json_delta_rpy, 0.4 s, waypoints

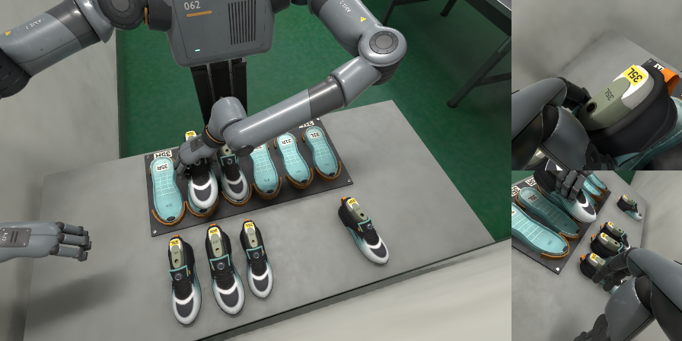R 514 -465 234, -1 -14 -99, 9 99 -14, 73, tips 17 2 123, 28 91 125, 6 91 125, -17 91 121. L 342 -152 147, 0 0 -100, 2 100 0, 55, tips 17 -11 124, 27 -82 125, 6 -83 125, -16 -85 121. Base. Camera 755 -109 796, -47 15 -87, 29 96 1

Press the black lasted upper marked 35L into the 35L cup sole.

{"right": {"position": {"x": -0.3, "y": 0.5, "z": 0.0}, "thumb": {"thumb_x": -0.1, "thumb_y": 0.3, "thumb_z": 0.0}, "index": {"index_x": 0.0, "index_y": 0.4, "index_z": 0.0}, "middle": {"middle_x": 0.0, "middle_y": -0.6, "middle_z": 0.0}, "ring": {"ring_x": -0.4, "ring_y": 0.1, "ring_z": 0.0}}, "left": {"position": {"x": -21.5, "y": -15.4, "z": -34.8}, "rotation": {"roll": -0.1, "pitch": 0.1, "yaw": 0.5}, "grip": 0.43, "thumb": {"thumb_x": 3.8, "thumb_y": -41.1, "thumb_z": -11.0}, "index": {"index_x": -2.0, "index_y": 23.0, "index_z": -4.0}, "middle": {"middle_x": 0.0, "middle_y": 14.6, "middle_z": -3.1}, "ring": {"ring_x": 0.2, "ring_y": 6.8, "ring_z": -0.5}}}
